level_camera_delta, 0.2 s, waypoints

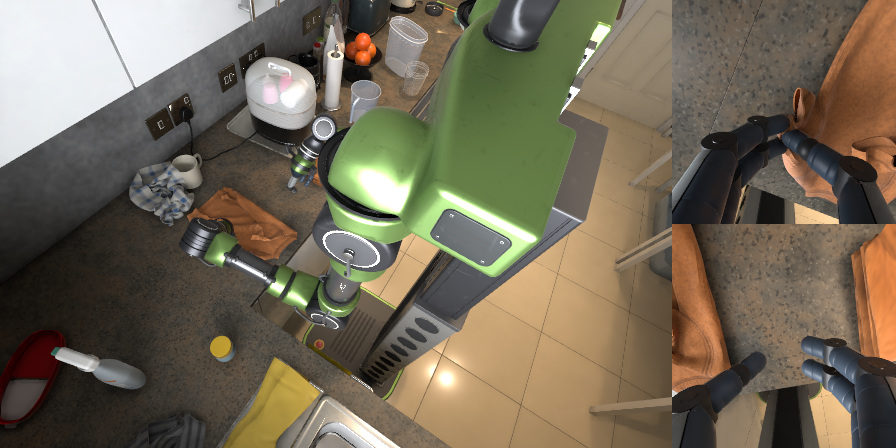R -45 881 709, -11 99 7, 62 1 78, 30, tips 0 -24 146, 12 23 147, -12 23 147. L -245 929 466, 0 100 0, 16 0 99, 0, tips 0 7 144, 12 -4 146, -12 -3 147. Base. Camera 1903, 7 84 54, 100 -9 0

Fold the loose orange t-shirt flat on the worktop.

R499499499500499500499t500500500i500500500m500500500 L515474524500501500500t500473483i500521488m500524486 B500501500
